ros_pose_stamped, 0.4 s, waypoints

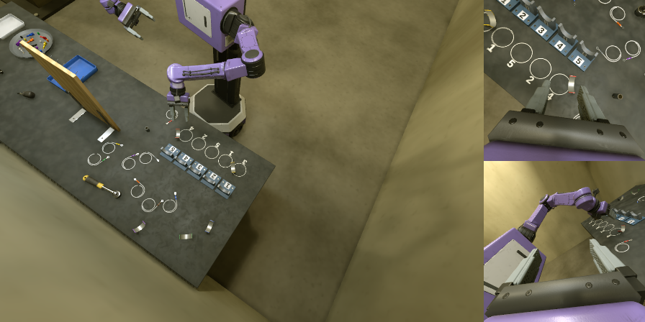R 374 -89 311, -13 99 -11, 91 7 -42, 94. L 544 288 136, 39 33 -86, 63 -78 -2, 54. Base. Camera 858 860 1132, -33 -19 -93, -66 75 8
right_pose: {position: {x: 0.3737, y: -0.0887, z: 0.3106}, orientation: {x: -0.599, y: -0.440, z: -0.322, w: 0.586}}
right_gripper: {position: 0.0940}
left_pose: {position: {x: 0.5445, y: 0.2883, z: 0.1362}, orientation: {x: -0.911, y: -0.318, z: -0.246, w: 0.096}}
left_gripper: {position: 0.0540}
base: {forward: 0.0000, left: 0.0000, turn_left: 0.000}

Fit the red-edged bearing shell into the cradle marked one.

right_pose: {position: {x: 0.3736, y: -0.0886, z: 0.3106}, orientation: {x: -0.599, y: -0.440, z: -0.322, w: 0.586}}
left_pose: {position: {x: 0.5548, y: 0.2527, z: 0.0694}, orientation: {x: -0.899, y: -0.361, z: -0.232, w: 0.092}}
